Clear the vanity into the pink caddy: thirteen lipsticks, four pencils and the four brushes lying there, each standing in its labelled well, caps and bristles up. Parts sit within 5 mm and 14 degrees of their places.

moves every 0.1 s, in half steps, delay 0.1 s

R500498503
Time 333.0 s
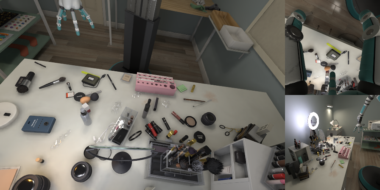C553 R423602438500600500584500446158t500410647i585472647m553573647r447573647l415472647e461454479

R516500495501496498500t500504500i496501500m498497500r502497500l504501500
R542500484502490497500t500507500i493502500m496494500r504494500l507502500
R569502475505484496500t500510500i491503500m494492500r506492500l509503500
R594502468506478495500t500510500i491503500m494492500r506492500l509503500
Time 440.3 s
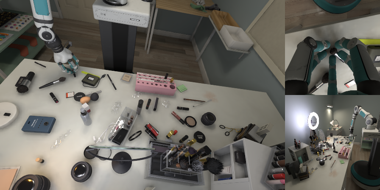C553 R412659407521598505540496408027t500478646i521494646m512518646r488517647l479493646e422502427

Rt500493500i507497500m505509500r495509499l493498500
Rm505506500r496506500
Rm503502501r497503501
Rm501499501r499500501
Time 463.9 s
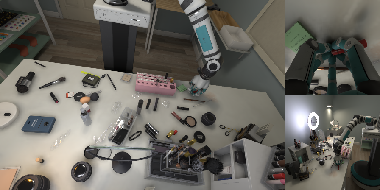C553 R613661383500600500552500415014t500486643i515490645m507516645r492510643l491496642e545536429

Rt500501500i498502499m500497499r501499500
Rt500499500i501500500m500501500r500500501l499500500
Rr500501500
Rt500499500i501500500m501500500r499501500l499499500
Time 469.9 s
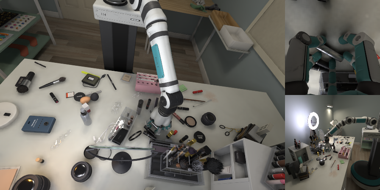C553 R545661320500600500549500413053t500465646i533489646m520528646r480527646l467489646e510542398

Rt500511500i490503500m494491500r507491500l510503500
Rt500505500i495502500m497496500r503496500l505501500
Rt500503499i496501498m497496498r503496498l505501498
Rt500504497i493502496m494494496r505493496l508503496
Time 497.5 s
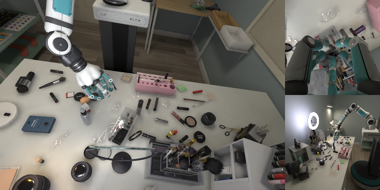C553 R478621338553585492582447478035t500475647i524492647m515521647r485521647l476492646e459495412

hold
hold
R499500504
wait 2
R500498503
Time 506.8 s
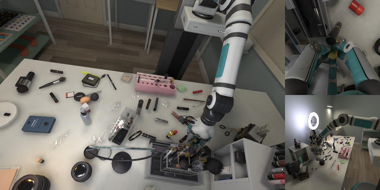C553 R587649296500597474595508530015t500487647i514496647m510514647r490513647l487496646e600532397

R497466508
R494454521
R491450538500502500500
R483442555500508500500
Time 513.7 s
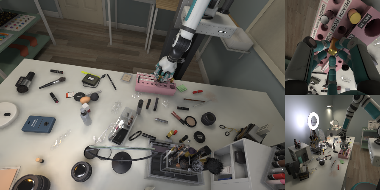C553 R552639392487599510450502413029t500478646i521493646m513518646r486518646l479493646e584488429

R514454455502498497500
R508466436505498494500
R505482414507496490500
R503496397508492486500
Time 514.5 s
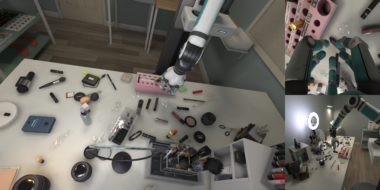C553 R557630358499599515458514410033t500476646i523493646m514520646r485520646l477492646e587499418

R497510388491486496500
R495510386487486498500
R496510389484486501500
R498510393485484504500
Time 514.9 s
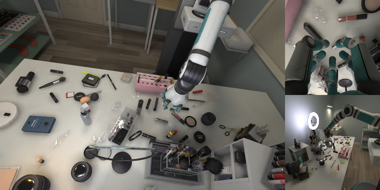C553 R557632332503599511469511405033t500476646i523493646m514520646r485520646l477492646e586516407

R502510404485486504500
R504510418488490503500
R503506442490494503500
R504504468
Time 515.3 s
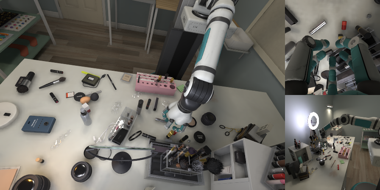C553 R557635310500600502479502402033t500476646i523493646m514520646r485520646l477492646e587536400

R502498487
hold
hold
hold
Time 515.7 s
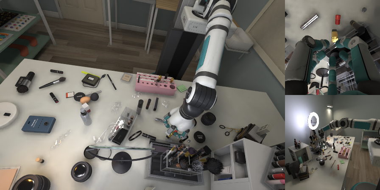C553 R558636306500600500480499402033t500476646i523493646m514520646r485520646l477492646e587542399

hold
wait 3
R508516503500496500500
R515534504501492498500
R513542502
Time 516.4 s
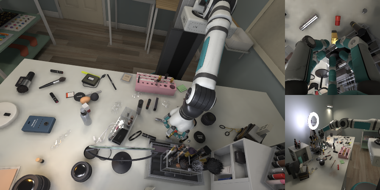C553 R559639306500600500482500402033t500476646i523493646m514520646r485520646l477492646e588542398

R506540502500498500500
R503538502
R500532503
R500516503
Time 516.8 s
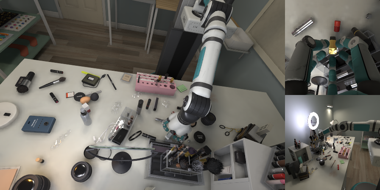C553 R560648306500600500484500401033t500476646i523493646m514520646r485520646l477492646e588550398

hold
hold
Rt500501500i499500500m500499500r501499500l501500500
Rt500505500i496501500m498496500r503496500l504501500
hold
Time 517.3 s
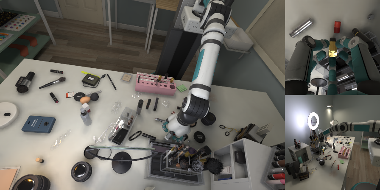C553 R560649306500600500484500401033t500476646i523493646m514520646r485520646l477492646e588552398

Rt500505500i496501500m497496500r503496500l504501500
Rt500505500i496501500m497496500r503496500l504502500
Rt500505500i496502500m497496500r503496500l504502500
Rt500505500i495502500m497496500r503496500l504502500
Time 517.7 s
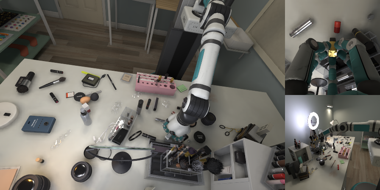C553 R560649306500600500484500401021t500482647i519494647m511516647r489515647l481494646e588552398

Rt500499500i495502500m500499500r503496500l505501500
Rt500499499i500500499m500500499r500500499l503501500
Rt500506497i494502496m495493496r504495496l505502497
Rt500511495i488504493m492489493r507490493l511504493
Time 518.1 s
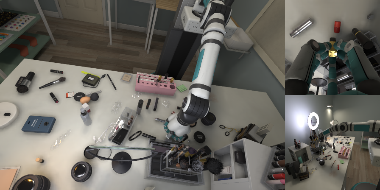C553 R560649306500600500484500401018t500483647i517495648m511515647r490513647l484495647e588552398

Rt500509496
Rl510503494
hold
hold
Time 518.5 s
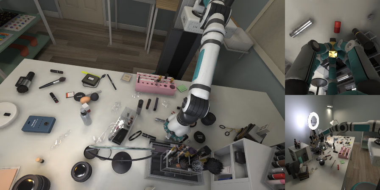C553 R560649306500600500484500401015t500485646i516496646m510514647r491512646l485495646e588552398

R499482504
R498466506
R495456514
R490452527
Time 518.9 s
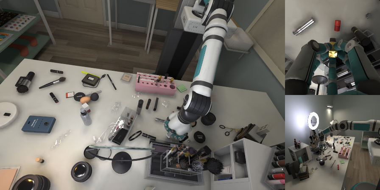C553 R560645306500600500484500401015t500485646i516496646m510514647r491512646l485495646e588548398

R484442545
R482436564
R477434580501504498500t500509496m491489493r507490494
R469440594504508498500t500510495i487503493m490488492r508489493l511504494
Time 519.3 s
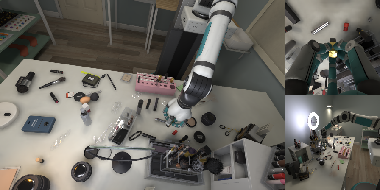C553 R556632317500600500484500401015t500485646i516496646m510514647r491512646l485495646e587526402

R466448602504510498500t500511494i485503492m490487491r509488492l512505493
R467456608504512498500m490486490r510488491l513505492
R471460611504512498500
R476464612504512498500t500511494
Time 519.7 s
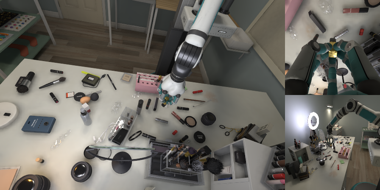C553 R549621340502600501476502403015t500485646i515495646m510513646r491512646l485495646e584504415

R480470613504514498500i485504492m489487491
R485474616505518496500
R491480618504520498500
R497490618504522498500
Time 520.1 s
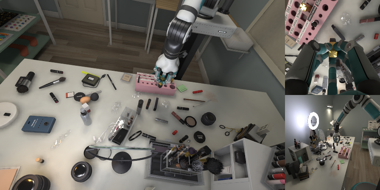C553 R545615365504600503464504407015t500485646i515496646m510513647r491512646l485495646e583489429

R501502611503528500500
R504514598503536502500
R500528570502540504500
R493542540499542504500
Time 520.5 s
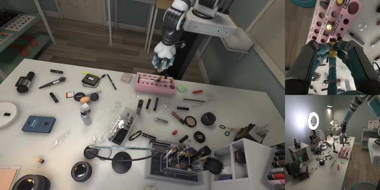C553 R545617388504600503443505418015t500485646i515496646m510513647r491512646l485495646e584480441

R488556523496546505500
R487562518495544506500
R490554513496526505500
R495540506499508502500
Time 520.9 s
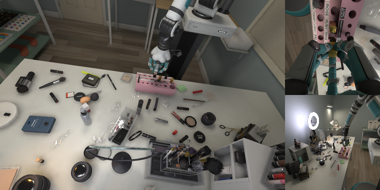C553 R542630393501600500420501440015t500485646i515496646m510513647r491512646l485495646e579483439

R498522503
Rt500512493i485503491l512505493
hold
hold
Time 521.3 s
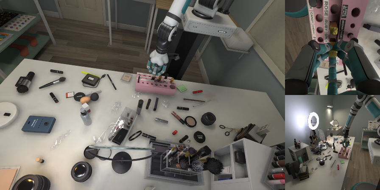C553 R541634393500600500419500442015t500485646i515496646m510513647r491512646l485496646e577486437

R502498501
hold
R502498501
R503498500
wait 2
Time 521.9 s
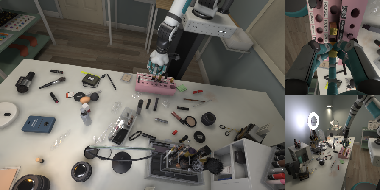C553 R542634393500600500419500441015t500485646i515496646m510513647r491512646l485496646e577486437

hold
R498510503500502500500m488486490r510488492
R498520503
R499520502
R499514502500500503500
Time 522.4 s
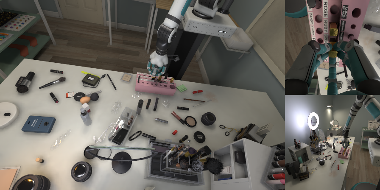C553 R542636393500600500418500442015t500486646i515496646m509514647r491513646l485496646e576488436

R500514503
R502518501
R502520501
R500520503
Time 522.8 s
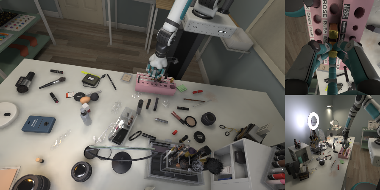C553 R541640393499600500418500442015t500486646i515496646m509514647r491513647l485496646e575490433

R500512503t499512493i486503492r510487490
R502506501t499512493
R502502501r510488491l511504494
hold
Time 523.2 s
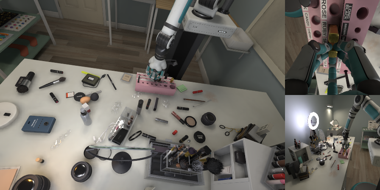C553 R541644393499600500418500442015t500486646i515496646m509514647r491512646l485496646e573492432

hold
Rt500506497i493501496m494493495r505494496l506502497
Rt500501500i499500500m500499500r500499500l501500500
Rt500499500i501500500m500501500r500501500l499500500
Rm500501500r500501500
Rt500499499i500500499m500501499r500501499l499500499
Ri501499499m501501499r499501499
Rt500495500i505498500m503504500r497504500l495499500
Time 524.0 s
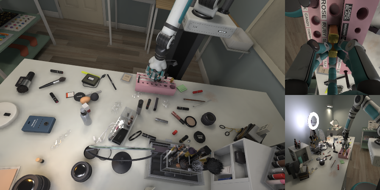C553 R542644393499600500418500442019t500483646i517495646m511516647r489514646l483495646e573493432

Rt500493500i507497500m504504500r496505500l494498500
Rt500495500i504498500m502503500r498504500l496498500
Ri501499500m501501500r499502500
hold
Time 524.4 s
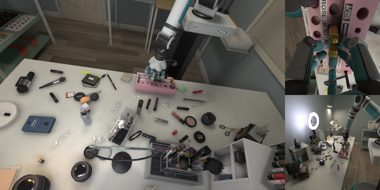C553 R542644393499600500418500442030t500477646i522493646m513519647r487519646l478493646e573493432

hold
R502478501
R502458501
R507444498
R512438491t500497500i502499500m502502500r498502500l497499500
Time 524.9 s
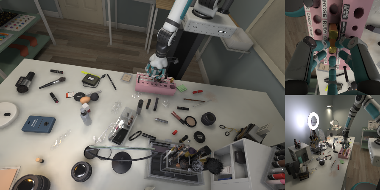C553 R542638393499600500418500442030t500477646i522493646m513519647r487519646l478493646e575490434

R514444475498502499500t500494500i506498500m504504500r496505500l494498500
R518460456496502495500t500492500i508497500m505507500r495507500l492497500
R524478428492502491500m504505500
R528492406488502486500
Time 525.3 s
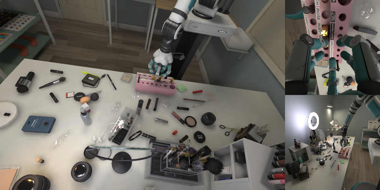C553 R545628385502600498418500443043t500470646i528491646m517524646r483524646l472491646e581484437

R533502392488498486500
R539508389490490490500
R549516392496472499500
R555524397502456507500
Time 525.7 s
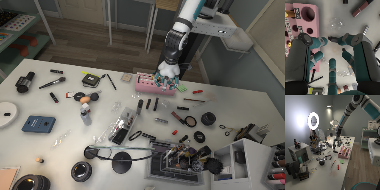C553 R554629361510599492421503438047t500469646i530490646m519525647r481526646l470490646e582491428

R552540401508452513500
R544556405510458517500
R534568418505474514500
R522570434501488506500
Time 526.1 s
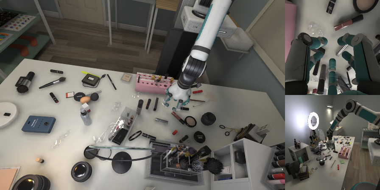C553 R565639339501600500445501416047t500469646i530490646m519526647r481526646l470490646e588506412

R511558456499496502500
R508542473
R504520488
hold
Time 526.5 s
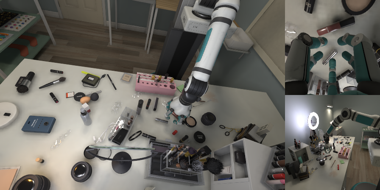C553 R567651330500600501448501415047t500469646i530490646m519526647r481526646l470490646e590521403

hold
R499498502
R498500499
R490502487
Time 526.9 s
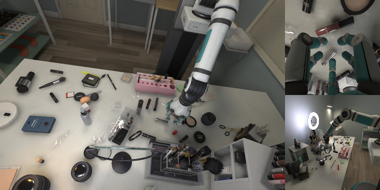C553 R567651329500600500448500415047t500469646i530490646m519526647r481526646l470490646e590521403

R482508477498498499500
R481522478
R488534486500498500500
R495538494
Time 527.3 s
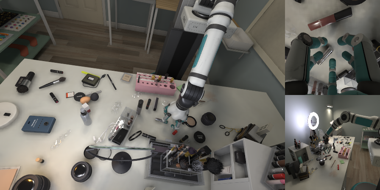C553 R564655325500600500449500414047t500469646i530490646m519526647r481526646l470490646e588527401

R498534499
R499518502
R500504503
Rl500500501
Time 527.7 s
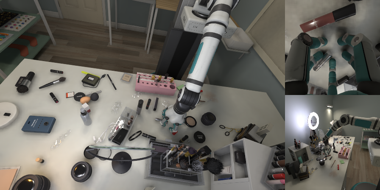C553 R564661324500600500449500414047t500469646i530490646m519525646r481526646l470490646e588534400

Rt500500501i500501501m499500501r500500501
Rt500504501i496502501m497497501r502497501l503501501
Rt500507500i493503500m495494500r504494500l507502500
Rt500510500i490503500m493492500r506491500l510503500
Rt500508500i489503500m494491500r507490500l511504500
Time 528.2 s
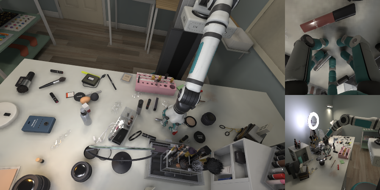C553 R564661324500600500449500414037t500474647i526492647m516521647r484522647l474491647e588534400

Ri495502500m497496500r501500500l500501500
Ri497501499r500499499l501502499
Rt500503498i496501497m497496497r503494497l505503497
Rt500506496i492503495m495493495r506490495l511505495
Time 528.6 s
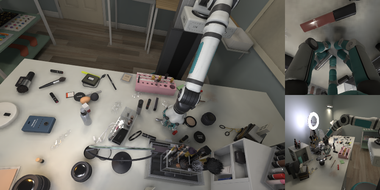C553 R564661324500600500449500414026t500480647i518494646m511516647r487520647l478492647e588534400

Rt500507496i490503495m494491494r508487494l513506494
hold
Ri496501498r502490496
hold
